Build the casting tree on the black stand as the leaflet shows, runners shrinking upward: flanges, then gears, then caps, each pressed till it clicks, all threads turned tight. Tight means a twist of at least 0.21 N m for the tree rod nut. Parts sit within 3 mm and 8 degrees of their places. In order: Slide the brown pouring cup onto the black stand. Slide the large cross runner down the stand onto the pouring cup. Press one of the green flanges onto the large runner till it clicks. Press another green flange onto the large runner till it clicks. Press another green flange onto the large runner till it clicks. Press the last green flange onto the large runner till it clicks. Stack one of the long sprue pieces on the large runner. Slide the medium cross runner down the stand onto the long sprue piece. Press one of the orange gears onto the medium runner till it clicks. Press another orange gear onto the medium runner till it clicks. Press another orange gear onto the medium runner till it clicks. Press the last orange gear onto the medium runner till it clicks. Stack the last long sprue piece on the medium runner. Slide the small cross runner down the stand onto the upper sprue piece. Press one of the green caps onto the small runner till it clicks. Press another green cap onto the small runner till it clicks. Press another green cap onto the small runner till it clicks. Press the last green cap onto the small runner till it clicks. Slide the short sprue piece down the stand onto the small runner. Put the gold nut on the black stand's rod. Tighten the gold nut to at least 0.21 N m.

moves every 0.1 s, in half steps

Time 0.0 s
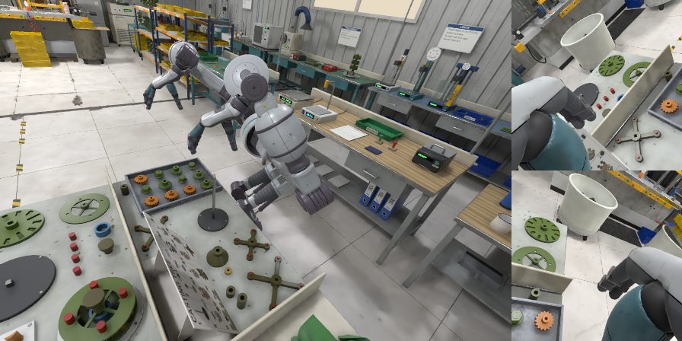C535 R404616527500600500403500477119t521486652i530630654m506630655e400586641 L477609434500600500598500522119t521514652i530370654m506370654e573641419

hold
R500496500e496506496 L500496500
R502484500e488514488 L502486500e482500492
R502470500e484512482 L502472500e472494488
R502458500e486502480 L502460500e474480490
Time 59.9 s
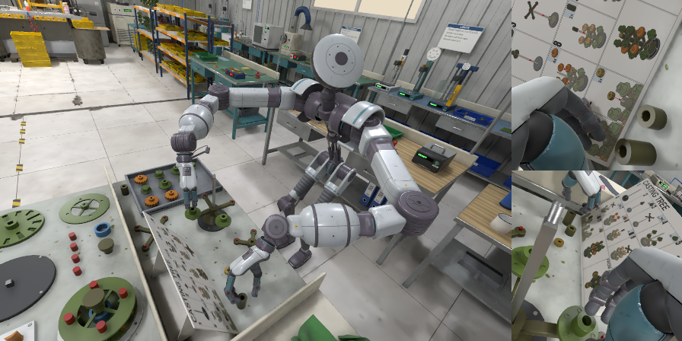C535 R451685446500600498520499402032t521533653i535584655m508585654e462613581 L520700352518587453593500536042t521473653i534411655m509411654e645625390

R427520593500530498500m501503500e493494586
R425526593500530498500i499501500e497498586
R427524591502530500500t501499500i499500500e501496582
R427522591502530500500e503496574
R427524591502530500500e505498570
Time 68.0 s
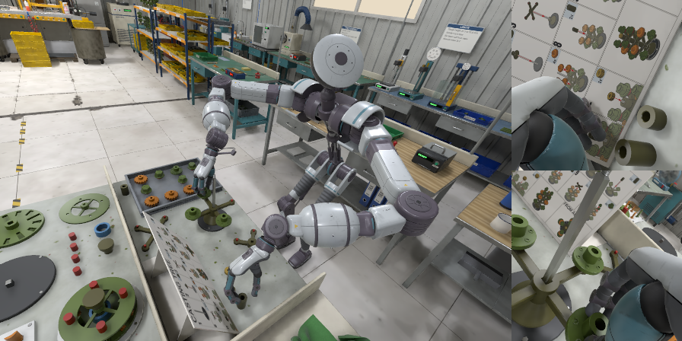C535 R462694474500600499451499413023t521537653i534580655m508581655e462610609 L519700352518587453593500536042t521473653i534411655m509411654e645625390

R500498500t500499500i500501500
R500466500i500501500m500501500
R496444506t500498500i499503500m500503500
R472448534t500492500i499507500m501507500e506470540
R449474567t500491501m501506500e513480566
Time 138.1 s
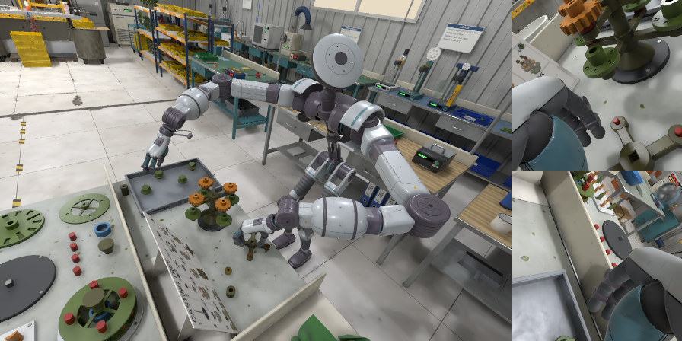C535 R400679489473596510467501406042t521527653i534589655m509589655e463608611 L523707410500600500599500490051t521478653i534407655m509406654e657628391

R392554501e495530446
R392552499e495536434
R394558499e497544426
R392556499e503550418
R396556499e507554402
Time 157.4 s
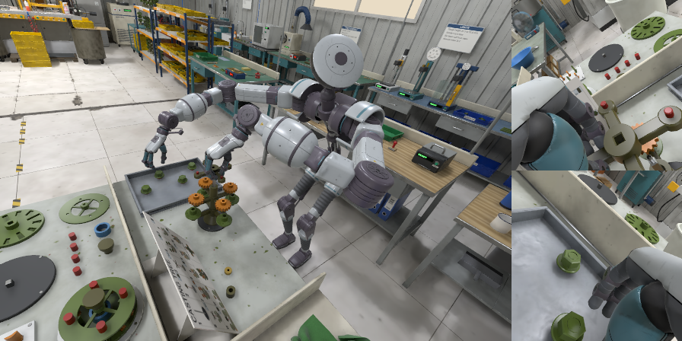C535 R387702528500600500444500417051t521522653i534593654m509593654e470621636 L482642437501600500581500559012t522457652i534425654m509425654e602605396

hold
hold
L500512516502500502500
L502524532502498504500e498510500
L502534532502498504500e498514500
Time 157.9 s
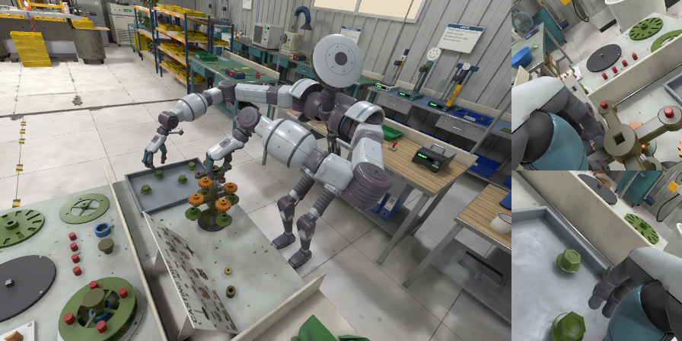C535 R387702528500600500444500417051t521522653i534593654m509593654e470621636 L482645441499600500580501560012t522457652i534425654m509425654e601607396

L502532520502500504500e498514502
L500530508
L500526502
L502526500
L502526500
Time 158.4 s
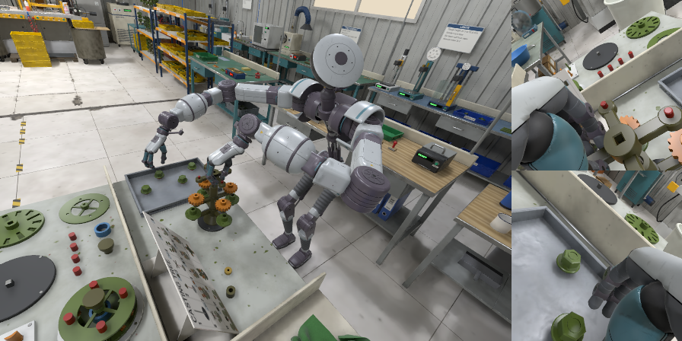C535 R387702528500600500444500417051t521522653i534593654m509593654e470621636 L482652443498600501580501559012t522457652i534425654m509425654e601610396

L500524500i497515494
L500522500
L500514500
hold
hold
hold
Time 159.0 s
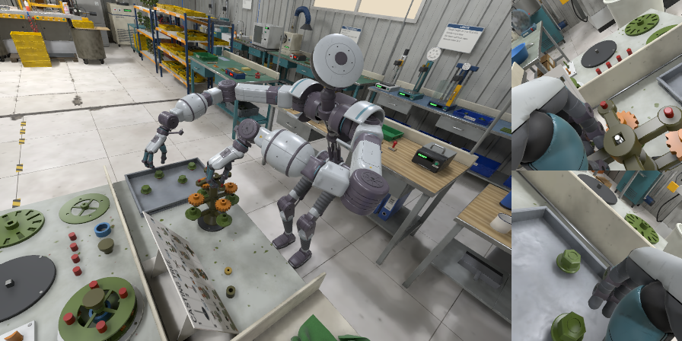C535 R387702528500600500444500417051t521522653i534593654m509593654e470621636 L482656443498600501580501559012t521457652i533425654m509425654e602613396

hold
R510510482500494500500 L500522500
R520522468500490500500 L500542500e502516500
R518540470 L500550498e502518500
R506548486500496500500 L500536498
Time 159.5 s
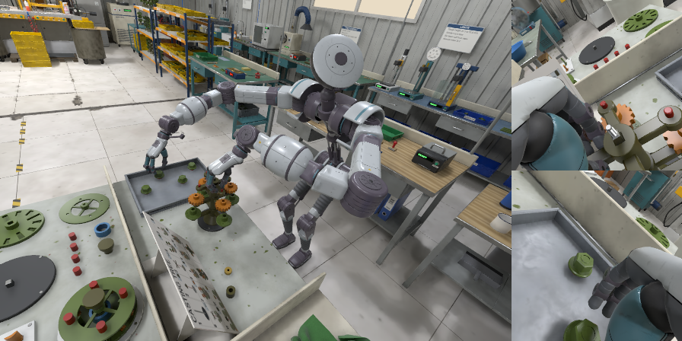C535 R389708523500600500448500415051t521522653i534593654m509593654e469624633 L482663443498600501581501559012t521457652i533425654m509425654e602616396

R500546500 L500518500
R500536502
R500520500500500500500e498504492
Re500496498
hold
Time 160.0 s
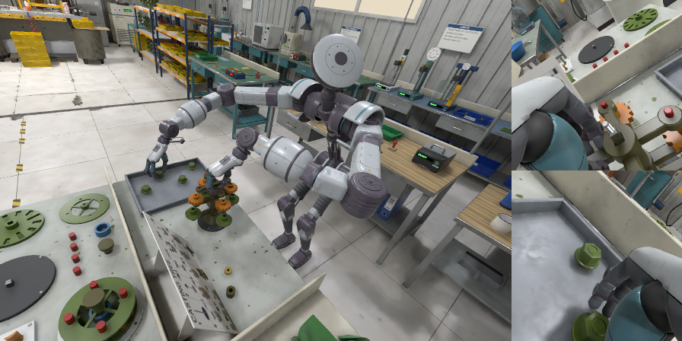C535 R389714524500600500449500414051t521522653i534593654m509593654e469626631 L482665443498600501581501559012t521457652i533425654m509425654e602617396

hold
hold
hold
R500498500t500502500i500499500m500499500 Lt502479493i498511496m500510496
Rt500505500i500495500m500495500 Lt500493498i499504499m500504499
Rt500508500i500492500m500492500 Lt500501500i500499500m499500500
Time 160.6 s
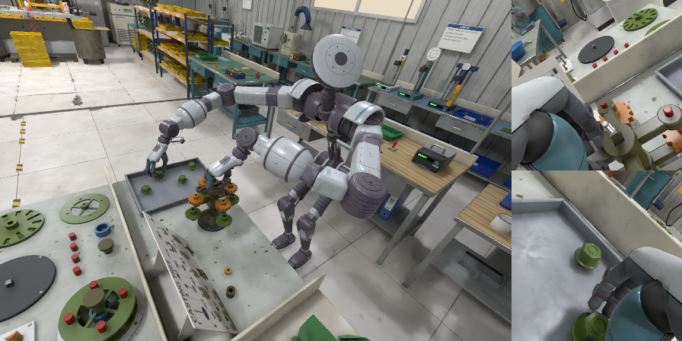C535 R389713524500600500449500414045t521525653i534590654m509591654e469626631 L482665443498600501581501559013t521458652i533425654m509425654e602617396

R500502500t500511500i500489500m500490500 L500500500m499499500
Rt500510500i500489500m500489500 Li500499500
R500496498t500509500i500495500m500496500 L500496500t500500499i500499500m500499500
R502474498t501504499i499498499m500499499 L500472498t500502500i500497500m500497500
R504446494t502517495i498494497m499495497 L502446492500502500500t500508500i500493500m501492500
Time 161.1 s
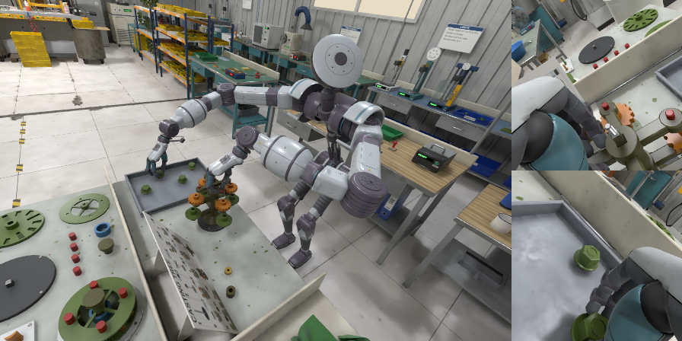C535 R389711523500600500449500414033t521531654i534584655m509584654e469626632 L482661443498600501581501559019t521461652i533422654m508422654e602616396

R516418480t503527491i498487496m499488495 L508440462498512500500t500512501i500490500m501489500
R534412460t503530490i498485496m499486495e496460500 L515460428498526500500t500512501i500490500m501490500e560478479
R547418437500502500500t503529491i498483496m499485495 L519486400500534500500i500494500e582490475
R555430421 L521506390502538500500t500503500m500498500e588502477
R559442417i498483495 L521530394500540500500e584514481
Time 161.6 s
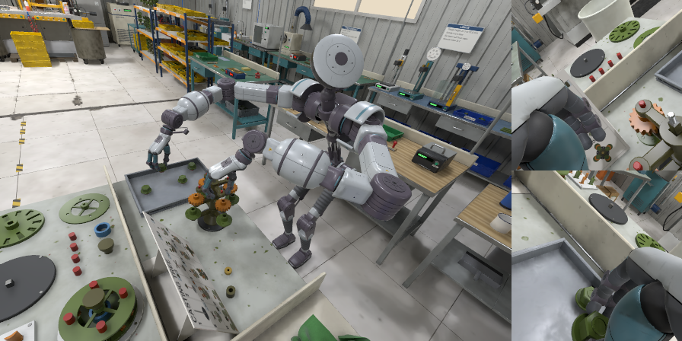C535 R399691510500600500448500415030t521533653i534583655m508583654e468617631 L487656423499600501593501538042t521473653i533411654m509411654e616612392

R557442419 L519542404500540500500
R559442421500502498500 L521558416500540500500
R561442421 L521566420500540502500
R563442419e487474454 L521574422500540502500
R565446419e487472450 L521576422500540502500
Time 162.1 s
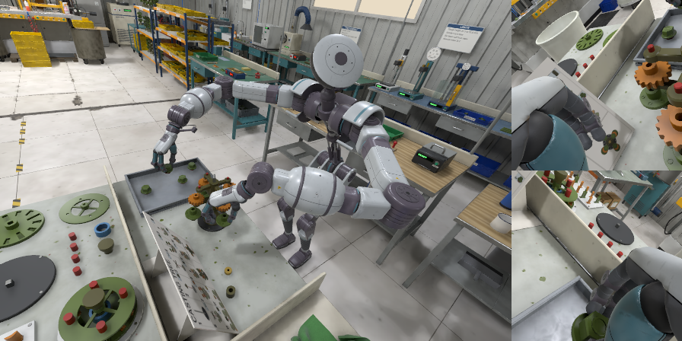C535 R413678492500600500447500415030t521533653i534583655m508583654e465612622 L491669404499600500600501507042t521473653i533411654m509411654e630619390

R565446419e489472450 L523574420500540500500
R569452423e489478446 L523574418500540500500
R567448423500502500500e491476446 L521570418500540500500
R571452423e491478440 L523572416500540500500
R571452421e493476438 L523568412498540500500
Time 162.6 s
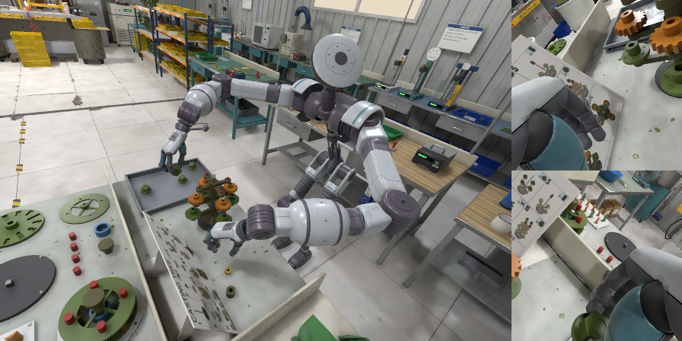C535 R432664471500600500446500416030t521533653i534583655m508583654e462606608 L498688382500600501595501468042t521473653i533411654m509411654e631627391

R575458423e495476436 L525568408498540500500
R573454423 L523566408498538500500
R575456425 L523564412498538500500
R577458425e501476426 L519558428498532500500
R577456425500502500500e503472426 L515544444498526500500
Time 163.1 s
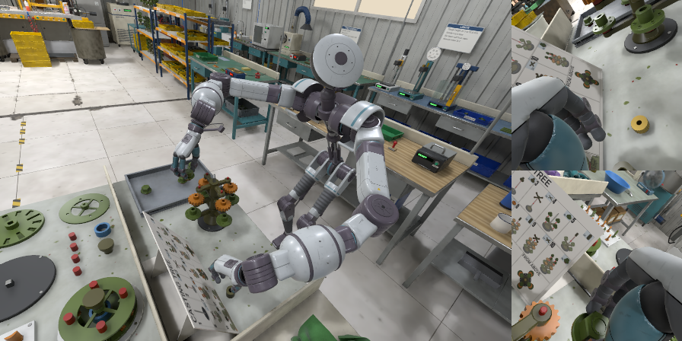C535 R450653451500600500446500416030t521533653i534583655m508583654e462600591 L504704361499600501581501441042t521473653i533411654m509411654e620636395

R583460429500504500500e507470424 L510524468498514498500e464504508
R589470437500508500500e509476426
R597476447500516500500e511476432
R604496463500522500500e511486436
R592504477500522500500e511486446 L498498500498500500500
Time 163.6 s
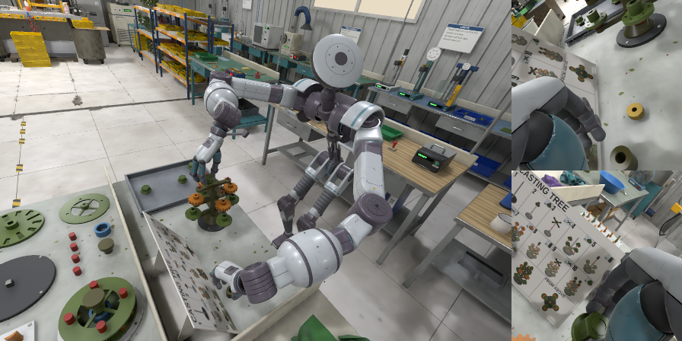C535 R474648438500600499436500423030t521533653i534583655m508583654e464594573 L505706358500600500578500437042t521473653i533411654m509411654e615637396

R570510489500520500500
R538510498500512500500
L500500502
R500500502
R500500502502500500500
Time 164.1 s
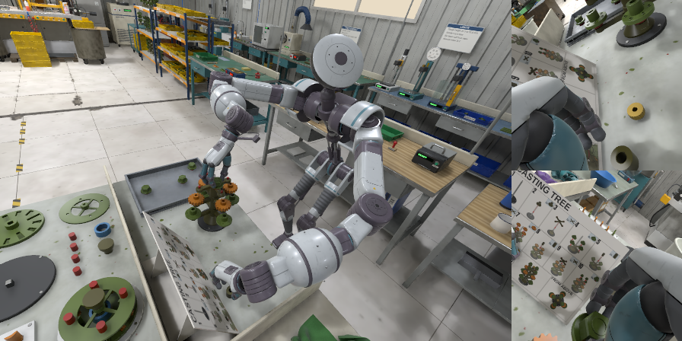C535 R481649438500600499430500428030t521533653i534583655m508583654e465594568 L505706358500600500578500437042t521473653i533411654m509411654e615637396

R500500500
hold
hold
R518508508498500502500t502530490m500486495
R534518512494500502500
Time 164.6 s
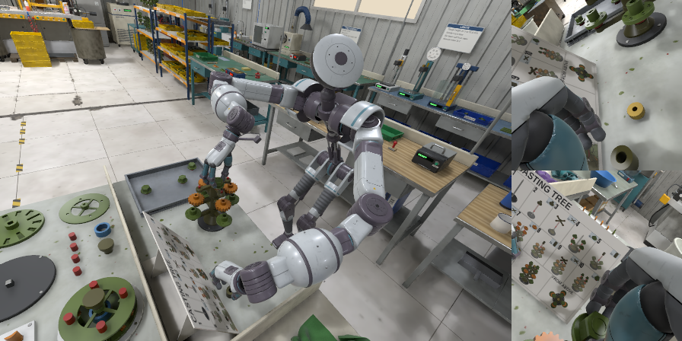C535 R483650438499600499430499428030t521533653i534583655m508583654e465594568 L505706358500600500578500437042t521473653i533411654m509411654e616636396

R532528512 L500500500
R514530506
R504530502e500508498
R500526500
R500520500
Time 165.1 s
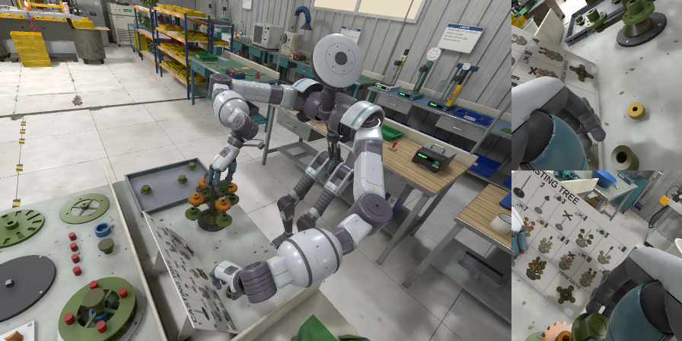C535 R486657439499600497430498428030t520533653i534583654m509583654e465597569 L504706358500600500578500437042t521473653i533411654m509411654e615636396

R500522500
R500526500
R498532500
hold
hold
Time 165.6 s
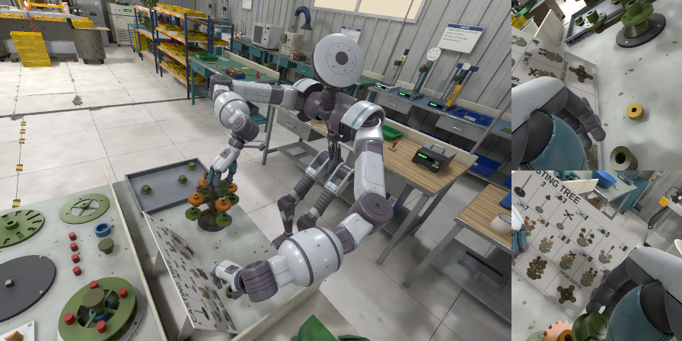C535 R486658439498600497430497428030t520533652i534582654m509583653e465598568 L505705358500600500578500437042t521473653i533411654m509411654e615636396

R496516500
R498504502
R498492502
R498482502e500482506
R500480502e500486504
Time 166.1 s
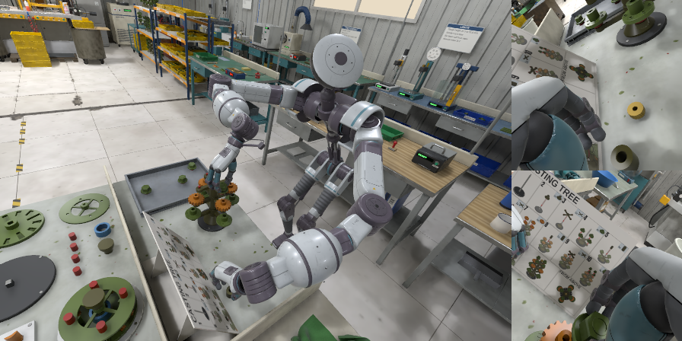C535 R486656440499600498430498428030t520533653i534582654m509583654e465597569 L504706358500600500578500437042t521473653i533411654m509411654e615637396

Re500494502
hold
hold
hold
R502504500t502515496i499492498m500492497
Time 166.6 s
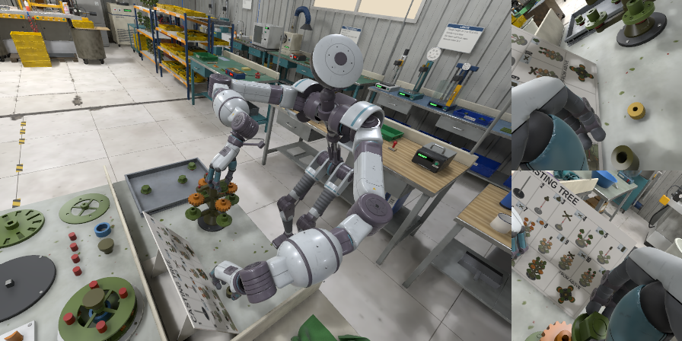C535 R486656440499600497430498428030t519533653i534582654m509583654e465597569 L504706358500600500578500437042t521473653i533411654m509411654e615637396

R502514498t500499500i500499500m500499500
Ri500501500m500501500
R500500500
R498472502t500501500i500501500m500502500
R494448508t500500499i500501500e502466508
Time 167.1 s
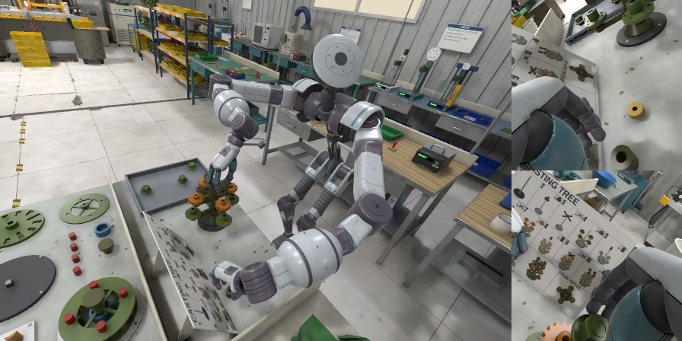C535 R486654439499600497430498428035t519530653i534584655m509586655e465597569 L504706358500600500578500437042t521473653i533411654m509411654e615637396

R476444532500498500500t500496500i500505500m500505500
R455462561500494500500t501492500i500509500m500508500
R435492583500492500500e485508602
R427510591500492500500t502496501e489510608
R427524591502492498500m500501500e493516610
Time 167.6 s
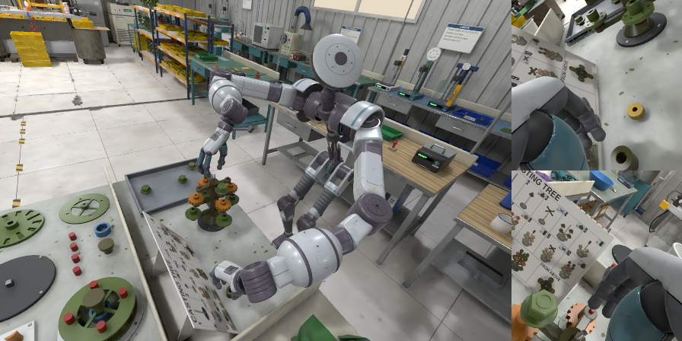C535 R473649456499600497434497425050t521523653i534593655m509593655e462594587 L504706358500600500578500437042t521473653i533411654m509411654e615637396

R431530589502490498500i499500500e497526610
R433540585502488500500e501530606
R435550585502488500500e507528598
R437554581500488498500e511526592
R437558579500488498500
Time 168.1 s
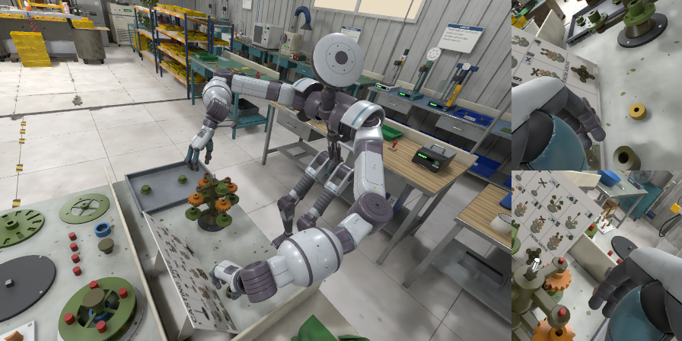C535 R456660477500600498442498418050t521523654i533593655m509593655e463600613 L504705358499600500578500437042t521473653i533411654m509411654e615636396

R439572579502490498500
R439566573500490500500
R441566573500490500500e519524570
R441568575500490500500e519520562
R441568575500492500500e519518556
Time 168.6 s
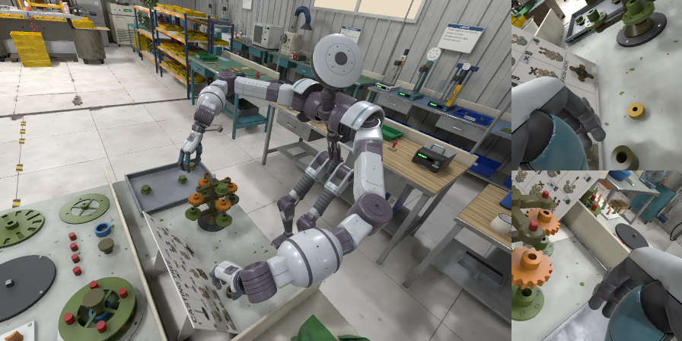C535 R442677496500600499450499413050t521523654i533593655m509593655e467608631 L505706358500600500578500437042t521473653i533411654m509411654e615636396

R441572575502494500500
R439568573500494500500
R441570573500492500500
R443570573500492500500
R443566571502494500500e514514530
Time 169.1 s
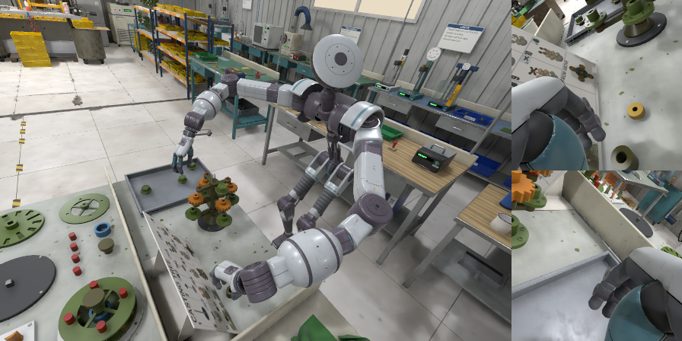C535 R427695515500600499456500410050t521523654i533593655m509593655e472614643 L505706358500600500578500437042t521473653i533411654m509411654e616637396

R451556561500496500500e512510524
R463542544500496500500e508506516
R480526526
hold
hold
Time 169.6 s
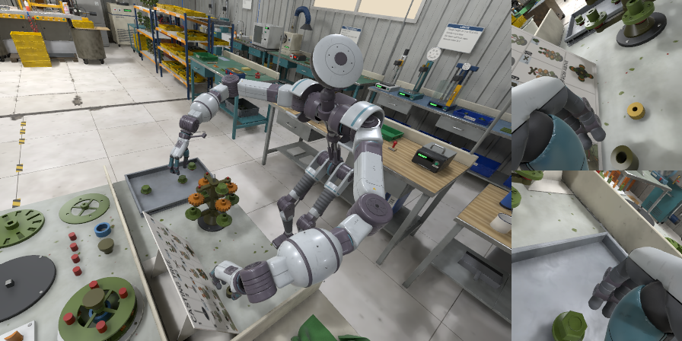C535 R420702523500600500458500409050t521523654i533593655m509593655e474616647 L505706358500600500578500437042t521473653i533411654m509411654e615637396

hold
hold
R512510482500506500500
R522522466500510500500
R520540470500508500500
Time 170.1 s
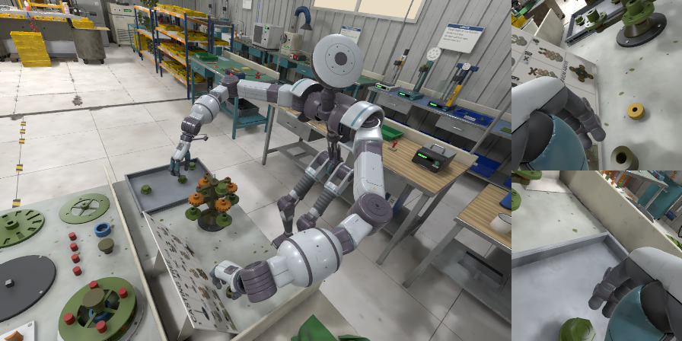C535 R423705519501600500454500411050t521523654i533593655m509593655e473617645 L505706358500600500578500437042t521473653i533411654m509411654e615637396

R508548486
R500548500500502500500
R498536502
R500518500
R502506498
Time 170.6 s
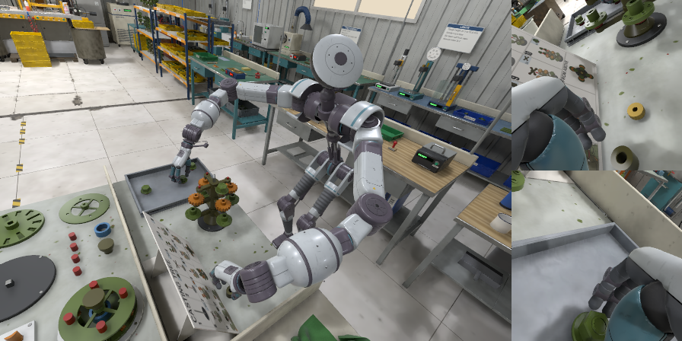C535 R424714518501600500453500412050t521523654i533593655m509593655e472621642 L504706358500600500578500437042t521473653i533411654m509411654e615637396

hold
hold
hold
Rt500505500i500496500m500496500
R500498500t500508500i500493500m500493500
Rt500511500i500490500m500490500
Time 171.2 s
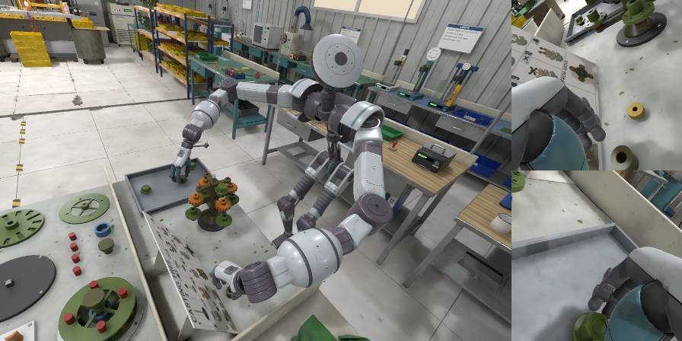C535 R424714518500600500453500412043t521527654i533590655m509590655e472621642 L505706358500600500578500437042t521473653i533411654m509411654e615637396

R500500500t500511500i500489500m500489500
Rt500503499i500499499m500498499
R500498500t501513496i500497498m500494496
R500474500t502524492i499493497m500489494e500484504
R502442494t503529491i499488497m499485494e500474506
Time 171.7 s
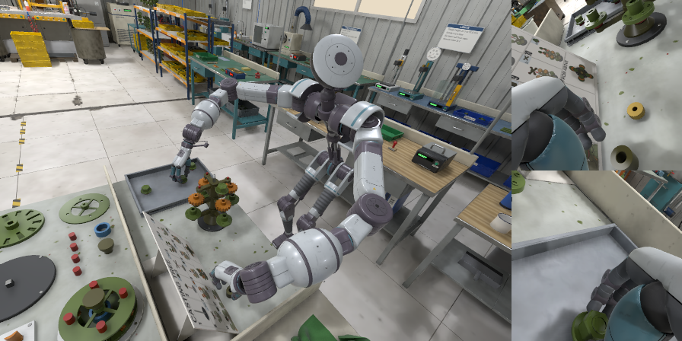C535 R424712518500600500453500412033t522533653i534584654m509588655e472620642 L505706358500600500578500437042t521473653i533411654m509411654e615637396

R512416472i498486496m499484494e496470496
R525412450500498500500t501520494i498489497m499486495e490474480
R533418424500496500500t502518495i498486497m500492498e482476460
R537432412502494500500t501517495i498487497m500493498e477480446
R539438406502494500500e475482436
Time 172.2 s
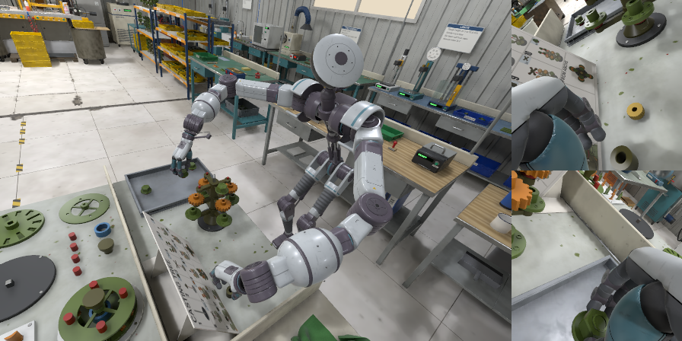C535 R429692504500600500455500411029t522535652i534584654m508583653e469613636 L505706358500600500578500437042t521473653i533411654m509411654e615637396

R537434408500494500500e477480434
R537430410500492500500e479476434
R533426412500490500500e481472430
R533426412500488500500e483472428
R531426412500488500500e485472426
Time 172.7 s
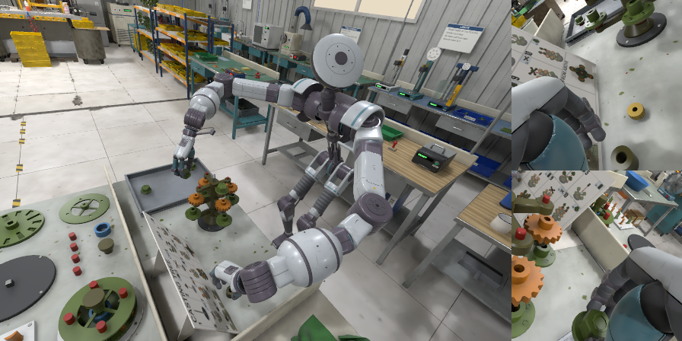C535 R438675482500600500462500408029t521535652i534584654m508583653e464607618 L505705358500600500578500437042t521473653i533411654m509411654e615636396

R533428412500488500500e487472422
R535430412500486500500e489472418
R539432408498486500500e493472418
R543438407500486500500e497472416
R547442407500484500500e499476410
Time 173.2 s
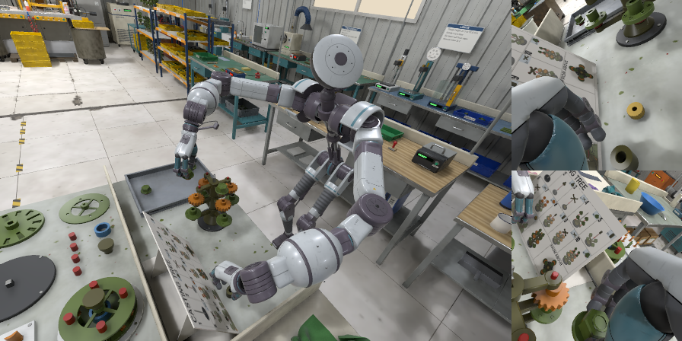C535 R447658459500600500473500404029t521535652i534584654m508583653e462600598 L505705358500600500578500437042t521473653i533411654m509411654e615636396

R551452411500484500500e503478416
R545464423498486500500
R535464438498488502500
R520492470t503521494i498486496m500492497
Rt502519495m500492498
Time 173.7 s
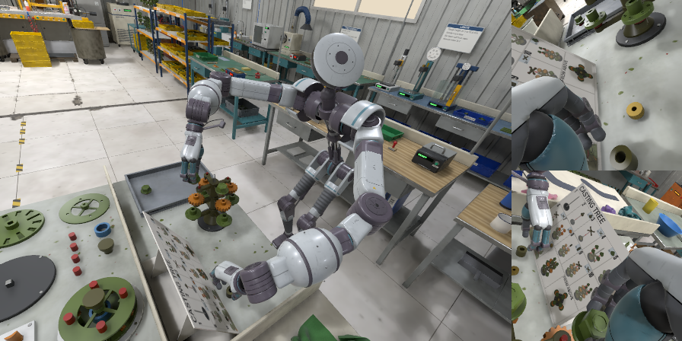C535 R457649442500600500484500401029t521535652i534584654m508583653e463597581 L505706358500600500578500437042t521473653i533411654m509411654e615636396

R498498500498500500500i498487496
Rt502517495m500493498
Rt502518495i499488497
R510506504
R530516510496500504500
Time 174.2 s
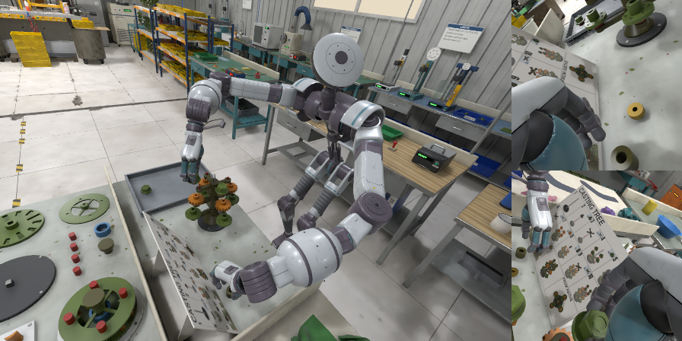C535 R458649442500600500484500401029t521534652i534584654m508583654e463597582 L505706358500600500578500437042t521473653i533411654m509411654e615636396

R536524514496500506500
R526528512e498504514
R508530506t503521494i498486496m500492497
R500530502t502518495i498488497m500494498
R500524498
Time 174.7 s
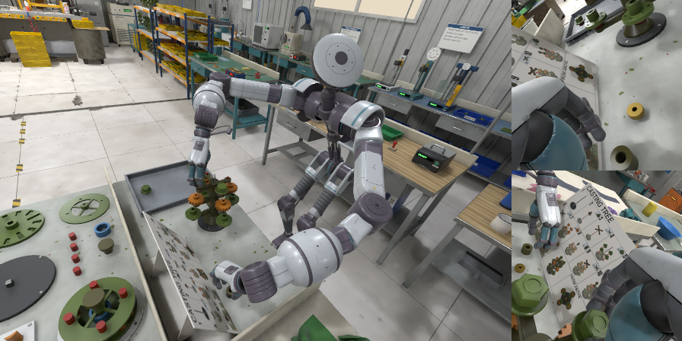C535 R462656444497600498484497401028t521534652i534584654m508583653e462599585 L505706358500600500578500437042t521473653i533411654m509411654e615636396

R500524500
R500524502
R500528502t503519495i498487497m500493498
R498530502500500500500t503522494i498485496m500491497
Rt503526492i498486497m500488496
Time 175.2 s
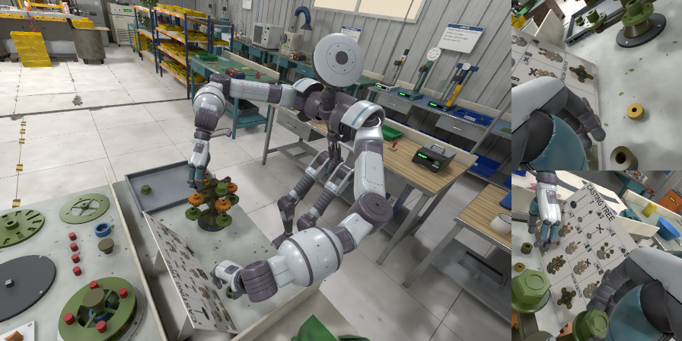C535 R462658444497600497484496401028t521535652i534584654m508583654e462601585 L505705358500600500578500437042t521473653i533411654m509411654e615636396

R500522500t504527491i498485496m500487495
R500510500
R500498500e500490500
R502484498
R502478498
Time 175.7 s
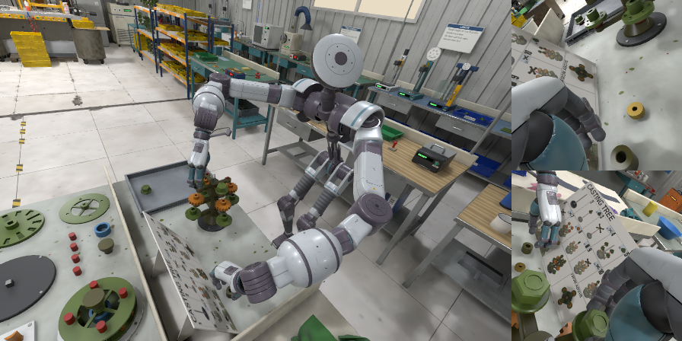C535 R462657444497600498484497401028t521535652i534584654m508583654e462600585 L505706358500600500578500437042t521473653i533411654m509411654e615637396

Rt503524492i498487496m500490496
Rt503528490i498486496m500490496
hold
hold
R498502500t501515496i499493498m500495498
R498510500t500499500i499500500m500499500
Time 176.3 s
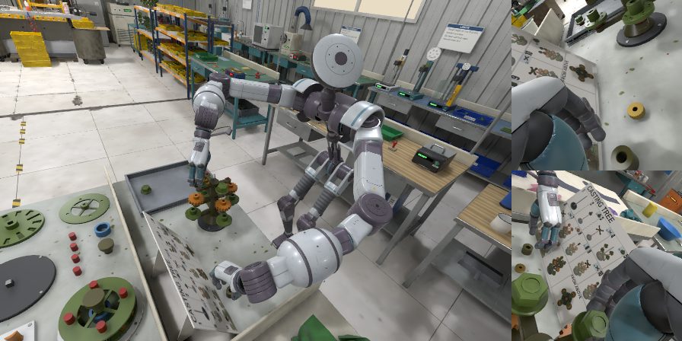C535 R463657444497600497484497401028t521534652i534584654m508582653e462600585 L505706358500600500578500437042t521473653i533411654m509411654e615636396

Ri500501500m500501500
R500498500t500499500
R502472500i500501500m500501500
R500448506t500499500i500501500m500501500e502470504
R488442536t500495500i500505500m500505500
